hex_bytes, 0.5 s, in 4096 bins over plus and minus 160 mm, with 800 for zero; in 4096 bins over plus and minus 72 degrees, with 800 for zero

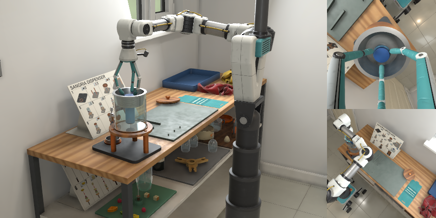R -158 549 1861, 0 100 0, -23 0 -97, 51, tips 0 -32 200, 28 16 199, -27 16 200. Base. Camera 846, 0 32 95, 100 1 0

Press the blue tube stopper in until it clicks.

7FE8137F1800800800ED38008E87E771D7767D58DB7817DA800800800
